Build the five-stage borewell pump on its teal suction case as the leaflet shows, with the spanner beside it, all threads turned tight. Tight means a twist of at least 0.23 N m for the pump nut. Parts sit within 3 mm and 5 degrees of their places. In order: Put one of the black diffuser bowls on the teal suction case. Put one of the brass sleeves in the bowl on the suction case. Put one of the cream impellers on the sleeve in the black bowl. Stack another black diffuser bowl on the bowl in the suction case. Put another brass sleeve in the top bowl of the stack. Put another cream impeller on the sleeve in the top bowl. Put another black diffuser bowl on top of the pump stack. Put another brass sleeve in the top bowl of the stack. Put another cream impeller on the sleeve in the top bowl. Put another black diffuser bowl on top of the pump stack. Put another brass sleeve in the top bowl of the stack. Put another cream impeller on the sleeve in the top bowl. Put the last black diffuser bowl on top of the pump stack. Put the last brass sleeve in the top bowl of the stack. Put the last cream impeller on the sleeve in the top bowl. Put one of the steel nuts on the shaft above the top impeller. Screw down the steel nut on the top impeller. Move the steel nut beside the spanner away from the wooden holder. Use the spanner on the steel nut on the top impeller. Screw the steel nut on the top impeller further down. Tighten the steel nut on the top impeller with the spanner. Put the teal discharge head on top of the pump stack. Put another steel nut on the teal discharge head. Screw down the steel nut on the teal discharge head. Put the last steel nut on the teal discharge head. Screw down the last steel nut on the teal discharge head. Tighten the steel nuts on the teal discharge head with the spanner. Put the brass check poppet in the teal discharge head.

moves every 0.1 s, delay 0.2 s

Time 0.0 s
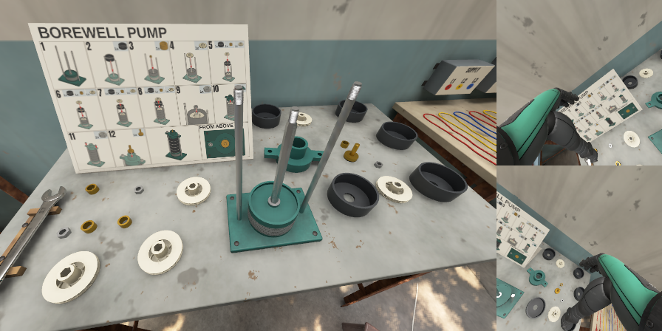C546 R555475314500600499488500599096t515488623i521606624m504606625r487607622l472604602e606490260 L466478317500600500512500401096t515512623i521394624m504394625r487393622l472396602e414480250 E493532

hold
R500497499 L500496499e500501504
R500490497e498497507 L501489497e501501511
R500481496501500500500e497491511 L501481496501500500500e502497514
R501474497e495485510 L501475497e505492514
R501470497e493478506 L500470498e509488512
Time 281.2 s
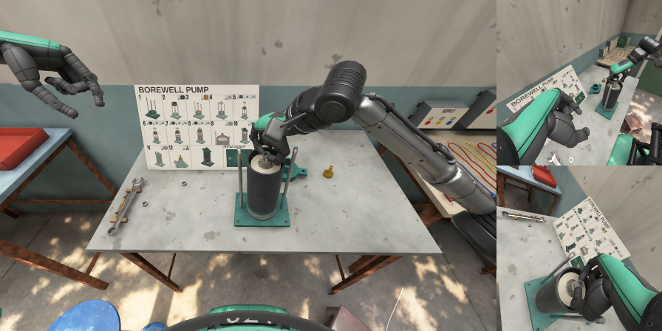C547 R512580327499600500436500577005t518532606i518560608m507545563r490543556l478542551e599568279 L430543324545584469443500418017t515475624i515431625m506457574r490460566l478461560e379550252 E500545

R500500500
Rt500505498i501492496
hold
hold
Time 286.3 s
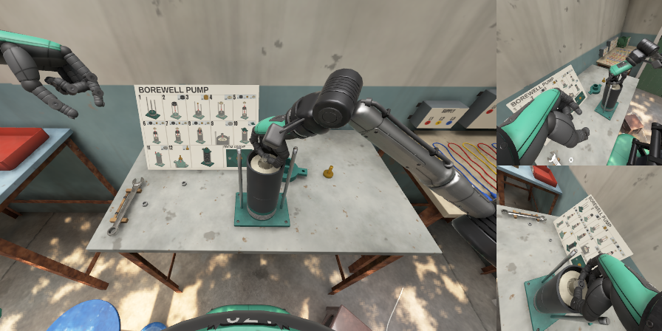C547 R513582328499600499436500577005t517532606i518559607m507545563r490543556l478542551e599569278 L430543324545584469443500418017t515475624i515431625m506457574r490460566l478461560e379550252 E500545

R501501500
hold
R500500500
hold
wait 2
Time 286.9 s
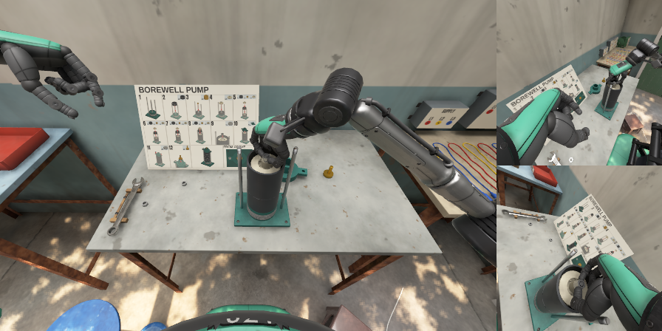C547 R513582328499600499436500577005t518533606i518559607m507545563r490543556l478542551e599569278 L430543324545584469443500418017t515475624i515431625m506457574r490460566l478461560e379550252 E500545

hold
Rt500503499i500496499
Rt500501500i500499500
Rt500499500i500501500
Rt500498500i500501500
Rt500497500i500502500
Rt500497500i500502500
Ri500503500
Rm500499504r500498504l500500502
Rm500499506r500499504l500499503
Rm500500506r500498507l501498506
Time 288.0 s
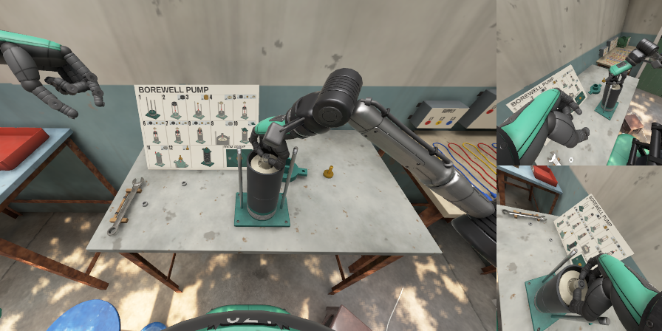C547 R513582328500600499436501577011t518528607i518564608m507545563r490543556l478542551e599569278 L430543324545584469443500418017t515475624i515431625m506457574r490460566l478461560e379550252 E500545

Rm500500506r500500504
Rm500500505r500500503l500500503
Rm500499504r500500502l500500502
R497499497t500501500r500500502
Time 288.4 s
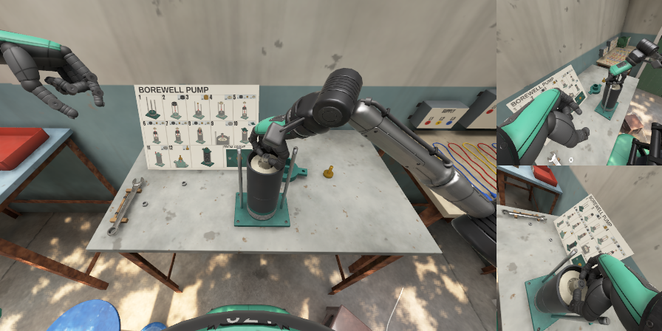C547 R513582328500600499436501577011t518528607i518565608m507544570r490541562l479540557e599569278 L430543324545584469443500418017t515475624i515431625m506457574r490460566l478461560e379550252 E500545

R490498491501500500500
R491498489r500499501l500500501
R503499493r500499501
R514500501r500499501
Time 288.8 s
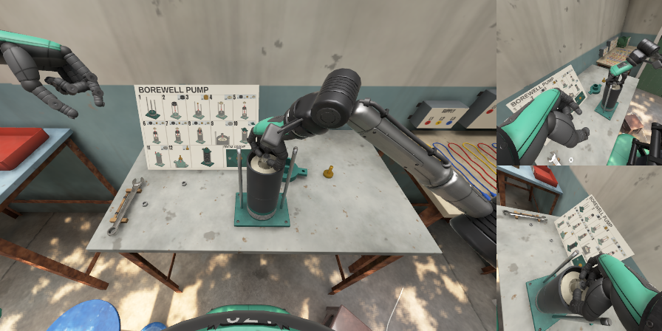C547 R511582326499600499436500577010t518529607i518565608m507543574r490541565l478539558e598569279 L430543324545584469443500418017t515475624i515431625m506457574r490460566l478461560e379550252 E500545

R518500510
R513500516
R504500517i500497499
R492500510i500497499
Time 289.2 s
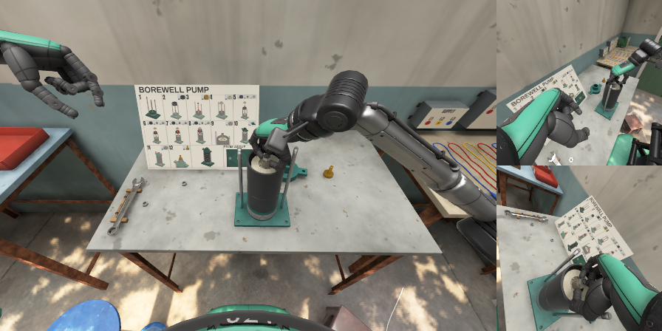C547 R514582326499600500435500576011t518529607i518567608m507543574r490540566l478540559e601569277 L430543324545584469443500418017t515475624i515431625m506457574r490460566l478461560e379550252 E500545

R483500500
R482500490
R485500482501500500500t502502499i499500500
R493500483t504504498
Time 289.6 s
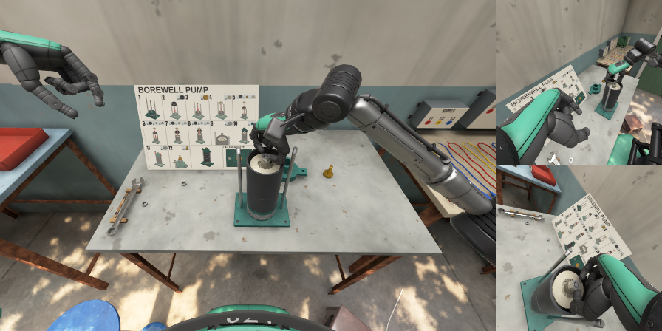C547 R512582330500600499436500577012t514527608i518564607m507543574r490540566l478540559e597569280 L430543324544584469443500418017t515475624i515431625m506457574r490460566l478461560e378550252 E500545

R507500490
R517500500t500501500
R520500510
R514500516
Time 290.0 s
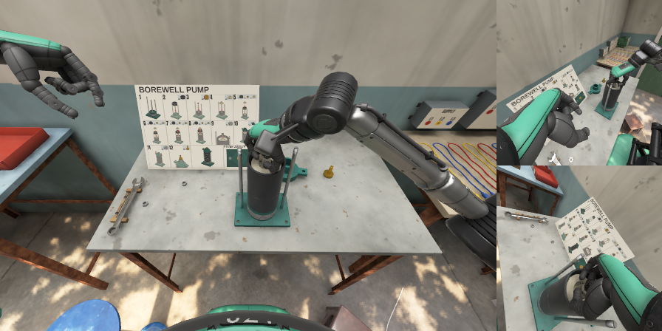C547 R511582325500600501436500577008t518530606i518564608m507543574r490540566l478540559e599570278 L430543324545584469443500418017t515475624i515431625m506457574r490460566l478461560e379550252 E500545

R505500518t500499500i501497499
R492500510
R483500500i500499500
R481500490
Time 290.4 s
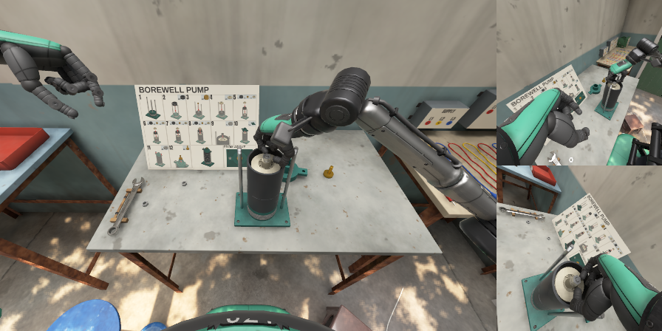C547 R515582331500600500436500577009t518530606i518564608m507543574r490540566l478540559e599569278 L430543324545584469443500418017t515475624i515431625m506457574r490460566l478461560e379550252 E500545

R485500482
R492500482t504503499
R506500491
R517500501t500501500
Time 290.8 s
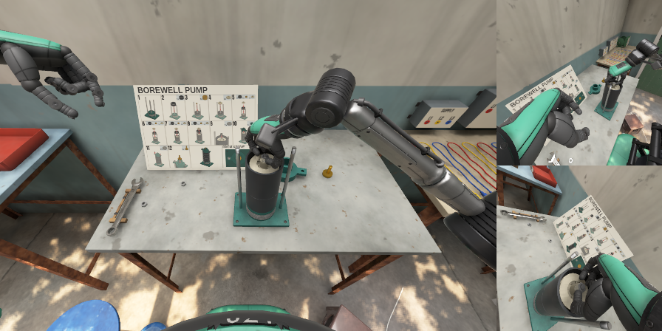C547 R509582326499600500436499577010t517529607i518564608m507543574r490540566l478540559e597570279 L430542324544584469443500418017t515475624i515431625m506457574r490460566l478461560e378550252 E500545

R520500510
R514500515
R505500517t500499500
R492500510
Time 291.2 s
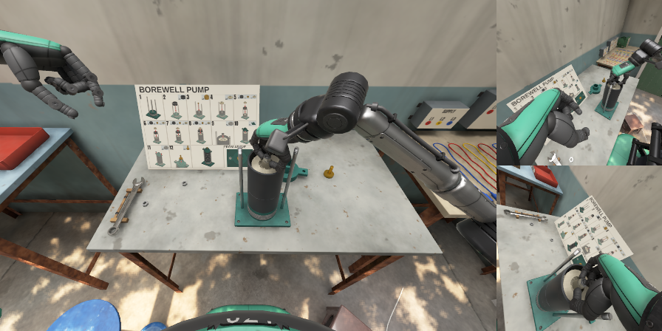C547 R515582327500600501436499577010t518530607i517567609m507543574r490540566l478540559e601569277 L430543324545584469443500418017t515475624i515431625m506457574r490460566l478461560e379550252 E500545

R482500500
R481499490
R485499483t502502499
R493500483t504503498
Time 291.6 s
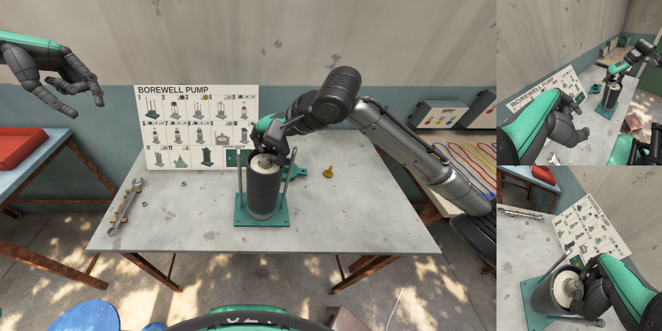C547 R513582330500600500436500577011t515528607i518564608m507543574r490540566l478540559e598569279 L430543324544584469443500418017t515475624i515431625m506457574r490460566l478461560e379550252 E500545

R507501490
R517500500t500501500
R520500510
R513500516
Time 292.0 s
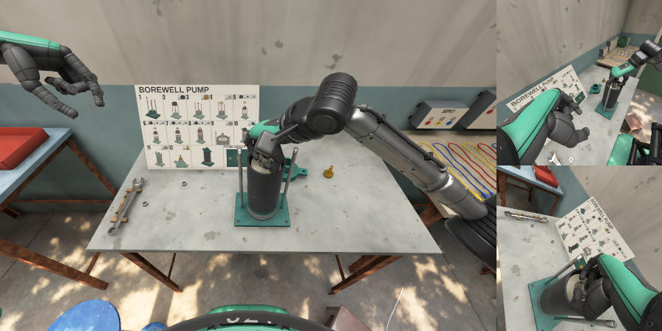C547 R511582325500600501436499577009t518530606i518564608m507543574r490540566l478540559e599570278 L430543324545584469443500418017t515475624i515431625m506457574r490460566l478461560e379550252 E500545

R505500518i500497499
R492500510t500499500
R483500499
R481499490
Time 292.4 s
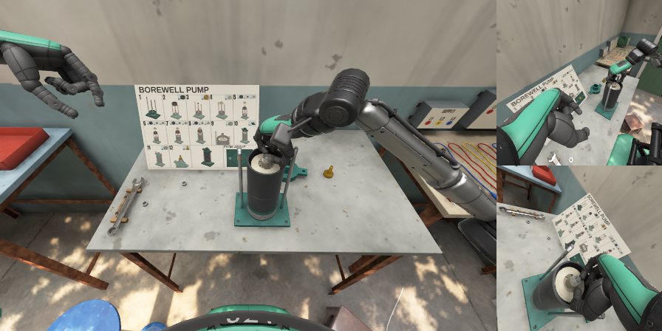C547 R515582330500600500436500577008t518530606i518564608m507543574r490540566l478540559e600569277 L430543324545584469443500418017t515475624i515431625m506457574r490460566l478461560e379550252 E500545

R485499482
R493500483t504503499
R507501491t502502499
R516500500t500501500
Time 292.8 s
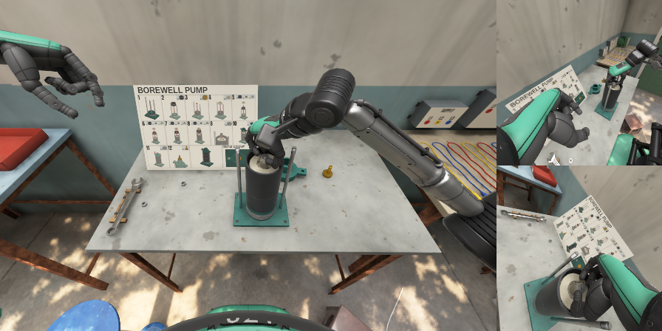C547 R509582326499600500436499577010t517529607i518564608m507543574r490540566l478540559e596570279 L430542324544584469443500418017t515475624i515431625m506457574r490460566l478461560e378550252 E500545

R519500510
R513499516
R505500518
R492500510
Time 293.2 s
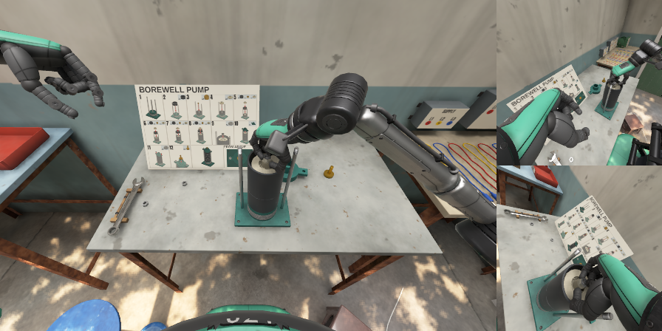C547 R515582327500600500436499577010t518530607i517567609m507543574r490540566l478540559e601569277 L430543324545584469443500418017t515475624i515431625m506457574r490460566l478461560e379550252 E500545

R483500499
R481499490
R485499482t503501499
R493500483t505503498e503499498
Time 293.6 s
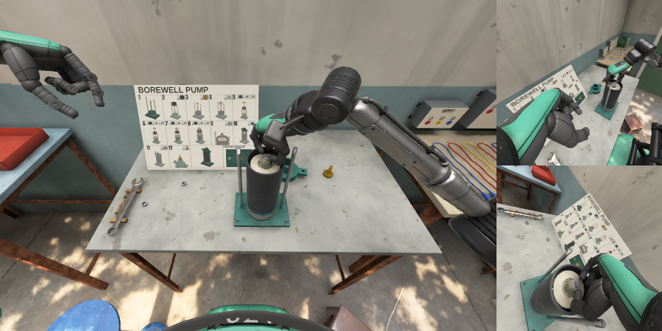C547 R512582330500600500436500577011t514528608i518564608m507543574r490540566l478540559e597570279 L430543324544584469443500418017t515475624i515431625m506457574r490460566l478461560e378550252 E500545

R506501491
R516500500
R520500510
R514500515t499499500
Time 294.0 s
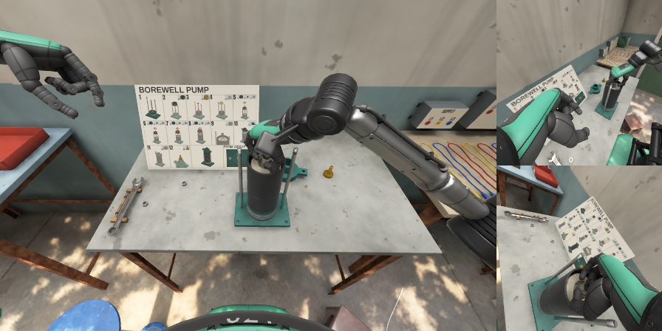C547 R511582325500600501436500577009t518530606i518564608m507543574r490540566l478540559e599570278 L430543324545584469443500418017t515475624i515431625m506457574r490460566l478461560e379550252 E500545

R505500517
R491500510
R482500500
R481500490
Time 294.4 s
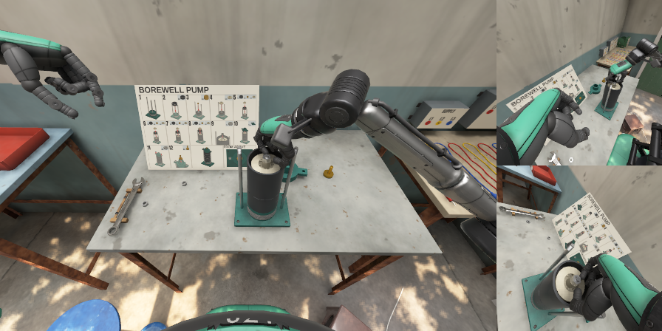C547 R515583330500600500436500577009t517530606i518564608m507543574r490540566l478540559e599569278 L430543324545584469443500418017t515475624i515431625m506457574r490460566l478461560e379550252 E500545

R486499482t503501500
R493500482t505503499
R506500491t503502499
R516500501t501501500
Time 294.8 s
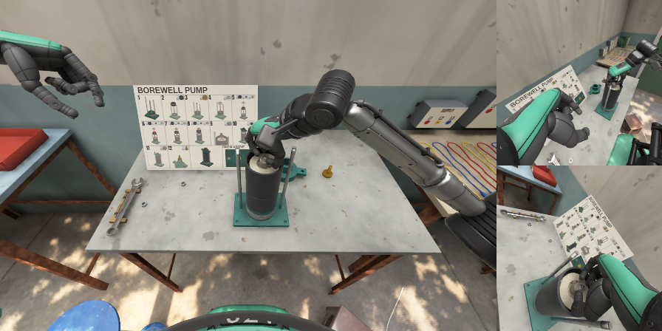C547 R509582327499600500436499577010t516528607i518564608m507543574r490540566l478540559e596570280 L430542324544584469443500418017t515475624i515431625m506457574r490460566l478461560e378550252 E500545

R519500510
R514500515t499499500
R505501517
R493501511
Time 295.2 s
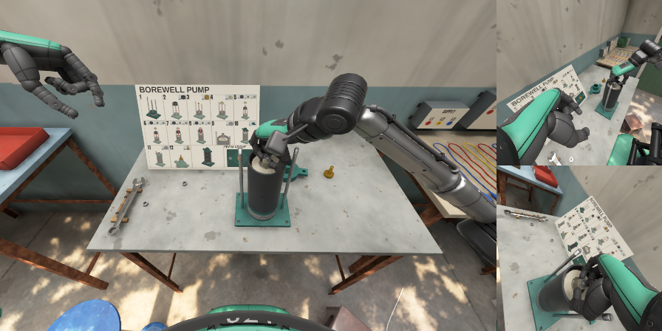C547 R514582326500600501436499576010t518530606i517567608m507543574r490540566l478540559e601569277 L430543324545584469443501418017t515475624i515431625m506457574r490460566l478461560e379550252 E500545

R482500500
R481499490
R485500482t503501500
R492500485t505503499
